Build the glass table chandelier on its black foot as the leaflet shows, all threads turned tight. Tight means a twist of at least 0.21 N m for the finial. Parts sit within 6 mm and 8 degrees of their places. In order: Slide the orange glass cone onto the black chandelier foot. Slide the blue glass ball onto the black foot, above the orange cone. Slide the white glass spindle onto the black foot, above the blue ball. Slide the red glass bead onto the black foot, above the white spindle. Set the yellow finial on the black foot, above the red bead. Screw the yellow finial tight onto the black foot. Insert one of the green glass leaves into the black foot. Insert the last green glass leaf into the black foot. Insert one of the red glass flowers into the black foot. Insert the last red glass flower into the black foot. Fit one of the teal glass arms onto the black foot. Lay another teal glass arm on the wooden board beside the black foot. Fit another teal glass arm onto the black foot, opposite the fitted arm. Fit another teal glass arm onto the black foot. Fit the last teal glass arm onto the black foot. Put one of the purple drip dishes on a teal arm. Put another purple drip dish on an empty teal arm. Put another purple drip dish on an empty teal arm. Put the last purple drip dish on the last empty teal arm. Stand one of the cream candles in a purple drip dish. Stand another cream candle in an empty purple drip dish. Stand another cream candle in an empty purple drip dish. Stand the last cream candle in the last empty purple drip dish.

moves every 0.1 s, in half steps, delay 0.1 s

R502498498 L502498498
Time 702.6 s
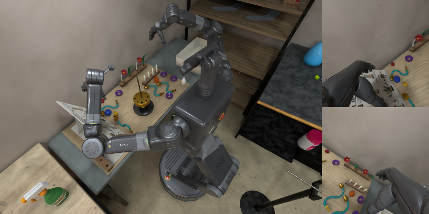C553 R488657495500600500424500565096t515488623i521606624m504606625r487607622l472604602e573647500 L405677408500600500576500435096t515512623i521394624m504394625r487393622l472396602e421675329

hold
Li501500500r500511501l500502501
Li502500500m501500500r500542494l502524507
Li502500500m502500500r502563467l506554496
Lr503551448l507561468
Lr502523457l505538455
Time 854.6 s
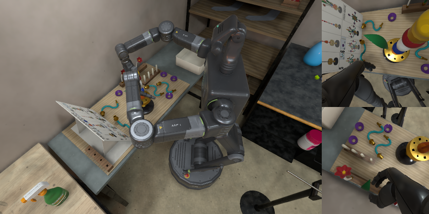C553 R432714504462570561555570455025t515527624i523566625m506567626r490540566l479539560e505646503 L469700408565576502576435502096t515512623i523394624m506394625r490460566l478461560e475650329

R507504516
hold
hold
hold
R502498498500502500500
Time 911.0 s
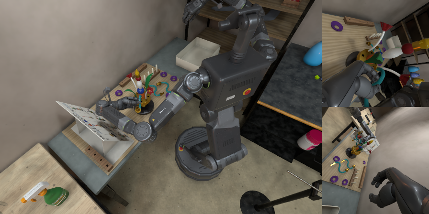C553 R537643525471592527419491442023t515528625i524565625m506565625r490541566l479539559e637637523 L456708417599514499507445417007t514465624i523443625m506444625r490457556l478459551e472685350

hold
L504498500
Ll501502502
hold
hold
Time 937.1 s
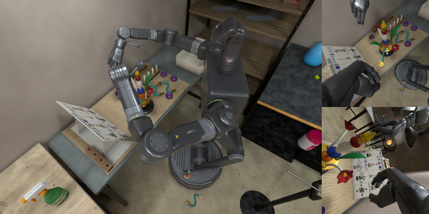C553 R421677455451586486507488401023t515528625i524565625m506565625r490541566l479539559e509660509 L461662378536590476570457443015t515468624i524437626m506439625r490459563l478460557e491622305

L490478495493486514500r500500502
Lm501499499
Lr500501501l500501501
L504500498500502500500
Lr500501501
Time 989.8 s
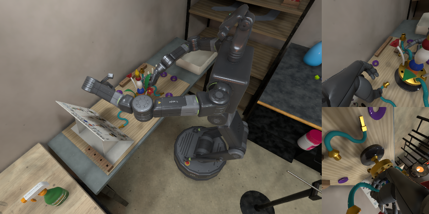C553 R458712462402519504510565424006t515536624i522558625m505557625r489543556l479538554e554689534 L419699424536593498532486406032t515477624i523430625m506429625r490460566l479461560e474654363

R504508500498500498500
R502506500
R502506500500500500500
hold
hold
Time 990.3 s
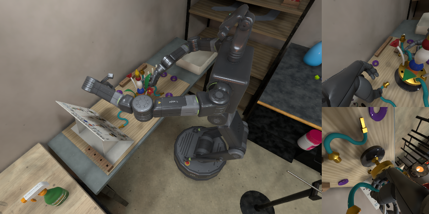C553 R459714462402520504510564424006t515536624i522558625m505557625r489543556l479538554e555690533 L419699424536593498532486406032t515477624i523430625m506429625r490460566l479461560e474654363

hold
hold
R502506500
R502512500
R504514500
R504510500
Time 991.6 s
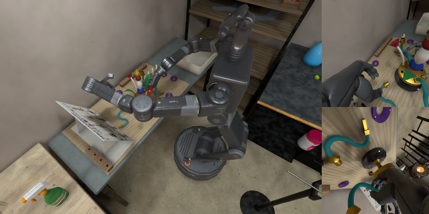C553 R459717462402520504510564424006t514536624i522558625m505557625r489543556l479538554e555692533 L419700424535594498531486406032t515477624i523430625m506429625r490460566l479461560e474655362

R506498500t500499500i500501500m500501500l501500500 L516598469505536526500t501487497i500505499m500507498r500500498l500500498
R508496498i499501500l501500500 L514594469507536526500t500498500i500501500m500501500r500501500l500500499
R518494499t499499500i499502500m500502500 L514598469509536526500t501492498i500504499m500504499r500500498l500500499e510548464
R532492500t499498500i499502500m500502500 L516594471511536525500t499506502i500499501m500497501r500500501l500500501e514542467
R550488501t500495499i500505499m500505499r500499501l500500501 L515584473509532522500e513546475
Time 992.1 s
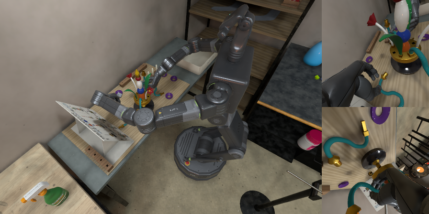C553 R462717462402520503510564424012t515533625i522561626m506560626r489543556l479538554e557692534 L421728415509600497499497400019t516468623i523434625m506434624r490460565l479461559e477668351

R558486499t500493500i501507500m500507500r500500503l500500503 L513570477509526518500e513544481
R540490500r500499504 L507542486505516510500e508526494
R516496501i501503500r501497504
Rm501501500r500498505l501500502
Ri501500500r500499505
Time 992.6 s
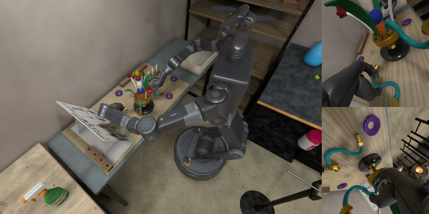C553 R470715462402520504510564424025t514527624i523567626m506567625r490540561l478538557e562693536 L422738412500600500487500401027t515474624i523432626m506431625r490460566l479461559e478674348

hold
Rl500501501
R504498500r500500501
Rl500501501
Rr500500501
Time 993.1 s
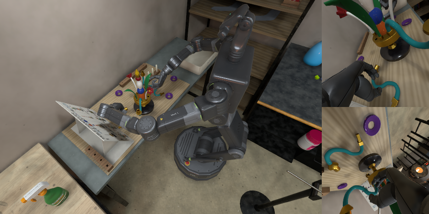C553 R470715462402520504510564424026t514526625i524567626m507567625r490540566l478539559e562693536 L422738412501600500487500401027t515474624i523432626m506431625r490460566l479461559e478673348

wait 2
L504528500502500502500
L504556500
L504558500
L500536502500500502500
L502516502
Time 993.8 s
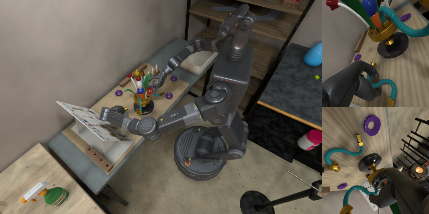C553 R470715462402520504510564424026t514526625i524567626m507567625r490540566l478539559e562693536 L422748412500600501487501401027t515474624i523432626m506431625r490460566l479461559e479679351

hold
L504498500
hold
L502498500
Lt500494500i500506500m500505500
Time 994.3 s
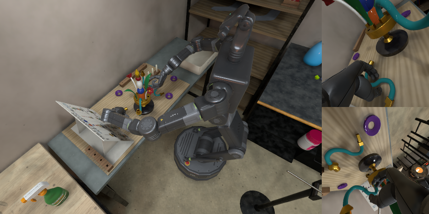C553 R470715462402520504510564424026t514526625i524567626m507567625r490540566l478539559e562693536 L422749412499600501487500401027t515474624i523432626m506432625r490460566l479461559e479680351

hold
Lt500494500i500506500m500505500
Lt500495500i500506500m500505500
Lt500495500i500506500m500505500
Lt501500500i500506500m500505500
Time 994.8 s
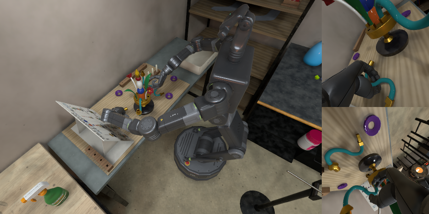C553 R470715462402520504510564424026t514526625i524567626m507567625r490540566l478539559e562693536 L422749412499600501487500401012t515467625i524441626m506439625r490460566l479461559e479680351

Lt500501500i500506500m500501500
Lt501493498i500503499m500503499
Lt502480494i498507497m499507497r500499498l500500498
Lt503470488i497511494m499512494r500500497l501500497
Lt504469487i497514494m499514493r500500497
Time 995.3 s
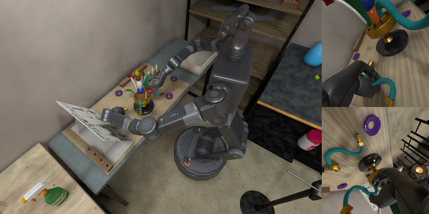C553 R470715462402520504510564424026t514526625i524567626m507567625r490540566l478539559e562693536 L422749412499600501487500401007t515464624i523444626m506441625r490460564l479461557e479680351

Li497515494m499515493r500500497l501499497
Lr500500497
Li497516493r500500497l500500498
Lr500500497l500500498
R506492502502498500500t501499500i500501500m500501500 L502492500
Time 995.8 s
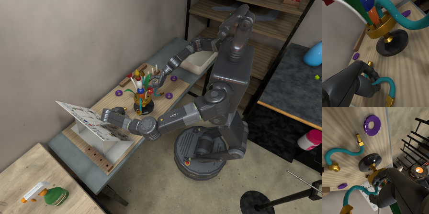C553 R470715462402520503510564424026t514526625i524567626m507567625r490540566l478539559e562693536 L422749412499600501487500401007t515465624i524444626m506442625r490460559l479460554e479680351

R525468515516488493500 L502472500m500513493r500499497l500499498
R549440531535476488500 L504446504
R560424537543470486500 L503416512502504500500e495458486
R564422537547468486500 L505396520506508500500t503470487i496515494r499499499l500499499e490450492
R562422535547468488500 L505386524508512498500
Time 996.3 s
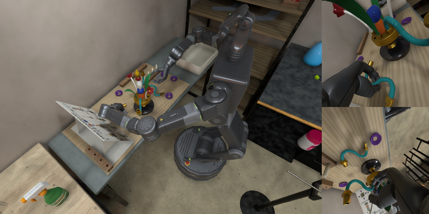C553 R482700469405530490531583453028t515525625i524568626m507568625r490540566l478539559e562673544 L422731415499600503483503401007t515464624i523444626m507442625r490459557l478459552e478672348

R562420535549468490500 L505386524508516498500
R558418531548468492500 L503386526510518499500t503471487i498516493r500499499
R555416529548468496500 L503386526510518499500
R544412532548468500500 L505384526510518499500
R534410534546470502500 L507388526510518497500e490452540
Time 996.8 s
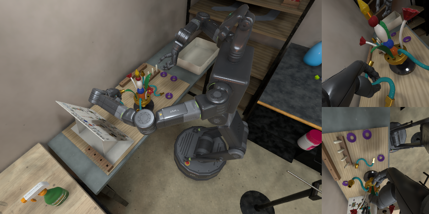C553 R494682476410539479540591497028t515525625i524568626m507568625r490540566l478539559e566652548 L423705422501599511469511405007t515464624i525444626m508441625r490458556l478458551e475662353

R520416533542472504500 L509388528510516497500e490448544
R508428530536476506500 L510390533508516496500
R503456518522486503500 L520394541508518496500
L530400550508518496500
R502496500502500500500 L541412558510518497500
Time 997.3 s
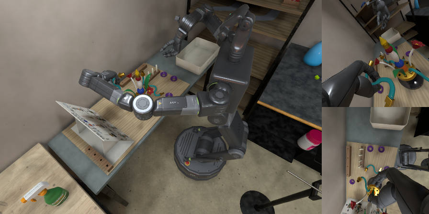C553 R497668481413542475536590526028t515525625i524568626m507568625r490540566l478539559e567642548 L426678431507598518456519412007t515464624i525444626m508441625r490458556l478458551e474650366

L553424567510518497500
L564442573508518496500e504478532
L570458576508516496500
L576478578508516494500
L580494580508518494500
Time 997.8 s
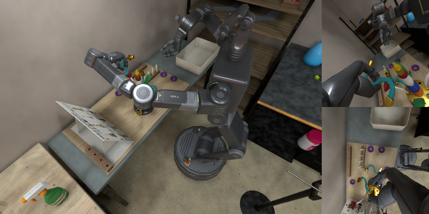C553 R497668482413542475536590526028t515525625i524568626m507568625r490540566l478539559e567642547 L444665453514596524442528423007t515464624i525445626m508441625r490458556l478458551e474646374

L582504578508518494500e500514530
L582508578510516493500
L582510574508516492500
R502498498 L584512574506514494500
L584514572504508498500e504514532
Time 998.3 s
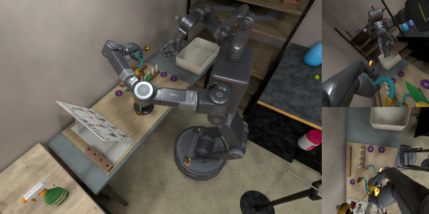C553 R497668482413542475536590526028t515525625i524568626m507568625r490540566l478539559e567642547 L466668474523593528434536434007t515464624i525445626m508441625r490458556l478458551e475651383

L585516566e505512520
L575518552e503512514
L560516537t504470487m498514493r500499500e503512510
L533510518
L512500505
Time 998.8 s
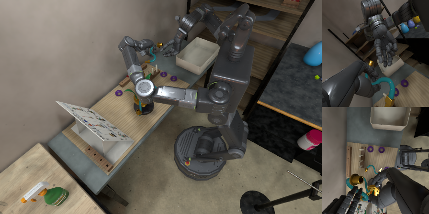C553 R497668482413542475536590526028t515525625i524568626m507568625r490540566l478539559e567642548 L480672485523593528434536434007t515464625i525445626m507441625r490457556l478458551e475653387

L500500496
hold
hold
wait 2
R500496494 L500498494
hold
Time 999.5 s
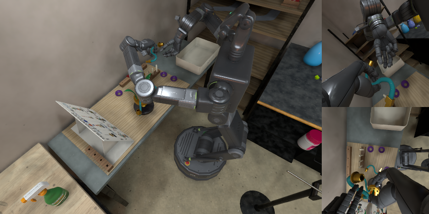C553 R497668482413542475536590526028t515525625i524568626m507568625r490540566l478539559e567642547 L480672484523593528434536434007t515464625i525445626m507441625r490457556l478458551e475654387

hold
L500496496
hold
hold
Lt505470486l501502502
hold
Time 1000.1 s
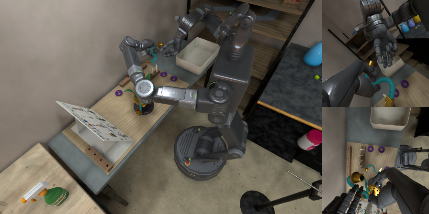C553 R497668481413542475536590526028t515525625i524568626m507568625r490540566l478539559e567641547 L480672484523593528434536434007t515465625i525444626m507441625r490457556l478459552e475654387

hold
Ll502502502
Lt504471487
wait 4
R480504491494498498500
R459512484488496493500
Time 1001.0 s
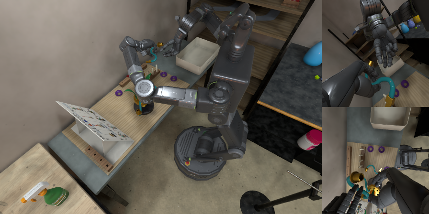C553 R497668481413542475536590526028t515525625i524568626m507568625r490540566l478539559e566642547 L480672484523593528434536434007t516464624i525444626m507441625r490457557l480462554e475654387

R453516484488496493500
R459516486
R473512489
R482508491
R492502494
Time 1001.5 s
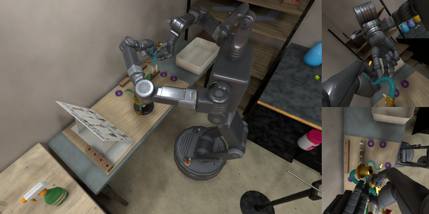C553 R486672478415544470539590521028t515525625i524568626m507568625r490540566l478539559e560645544 L480672484523593528434536434007t516464624i525444626m507441625r490457557l480462554e475654387

hold
hold
hold
Rt500506500i500494500m500495500
hold
Rt500506500i500493500m500495500
